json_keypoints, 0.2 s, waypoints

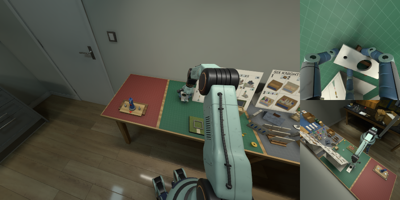R 553 -277 23, 4 -1 -100, 90 -44 4, 64, tips 0 -39 146, 35 20 146, -35 20 146. Base. Camera 52 187 656, 66 -19 -73, -28 -96 0
{"arm": {"points": [548.7, -274.8, 142.8, 515.2, -257.9, 21.3, 590.7, -295.1, 24.4], "thumb": [0.0, -39.5, 146.0], "index": [34.8, 20.1, 146.2], "middle": [-35.3, 20.0, 146.4]}, "base": [0.0, 0.0, 0.000]}

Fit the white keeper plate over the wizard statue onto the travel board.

{"arm": {"points": [548.9, -274.7, 203.5, 522.3, -261.3, 82.2, 584.3, -291.8, 84.9], "thumb": [0.0, -33.1, 145.0], "index": [26.7, 15.8, 144.5], "middle": [-25.5, 15.1, 144.4]}, "base": [-0.3, -0.2, 0.000]}
